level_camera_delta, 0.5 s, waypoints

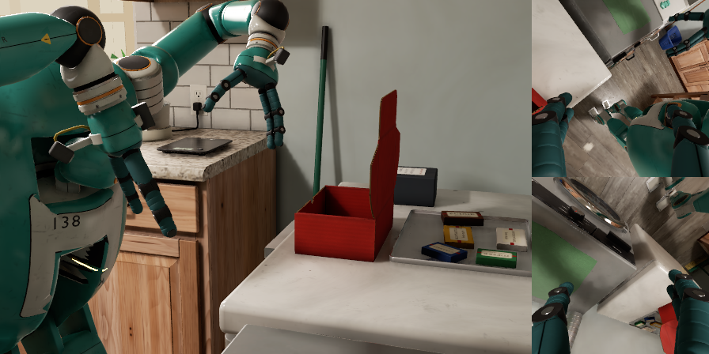R -145 229 795, 34 94 9, -37 4 93, 126, tips 0 -75 146, 12 74 147, -12 74 147. L -41 166 1146, -21 79 -58, -78 -49 -38, 126, tips 0 75 145, 12 -74 147, -12 -74 147. Base. Camera 435, 0 23 97, 100 1 0

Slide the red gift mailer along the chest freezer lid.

R500500500i500500500m500500500 L524514567532547465500m500500500
